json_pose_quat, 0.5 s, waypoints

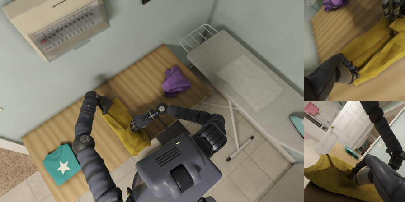R 389 -43 42, 11 57 -81, 15 80 58, 0, tips 15 37 125, 21 50 126, 8 49 126, -13 47 122, -28 48 110. L 617 22 26, 1 37 -93, 1 93 37, 0, tips 17 -37 125, 21 -51 126, 8 -49 127, -12 -47 122, -27 -49 109. Base. Camera 83 70 1266, 30 -24 -92, -63 -78 0
{"right": {"position": [0.389, -0.043, 0.042], "rotation": [0.029, 0.089, 0.947, 0.306], "gripper": 0.000, "thumb": [0.015, 0.037, 0.125], "index": [0.021, 0.050, 0.126], "middle": [0.008, 0.049, 0.126], "ring": [-0.013, 0.047, 0.122], "little": [-0.028, 0.048, 0.110]}, "left": {"position": [0.617, 0.022, 0.026], "rotation": [0.002, 0.003, 0.982, 0.191], "gripper": 0.000, "thumb": [0.017, -0.037, 0.125], "index": [0.021, -0.051, 0.126], "middle": [0.008, -0.049, 0.127], "ring": [-0.012, -0.047, 0.122], "little": [-0.027, -0.049, 0.109]}, "base": [0.000, 0.000, 0.000]}

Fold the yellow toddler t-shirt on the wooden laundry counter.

{"right": {"position": [0.388, -0.037, 0.041], "rotation": [0.027, 0.085, 0.948, 0.306], "thumb": [0.020, 0.074, 0.106], "index": [0.019, 0.029, 0.116], "middle": [0.005, 0.038, 0.120], "ring": [-0.013, 0.048, 0.122]}, "left": {"position": [0.617, 0.022, 0.025], "thumb": [0.019, -0.075, 0.106], "index": [0.019, -0.031, 0.116], "middle": [0.005, -0.037, 0.120], "little": [-0.028, -0.049, 0.109]}}
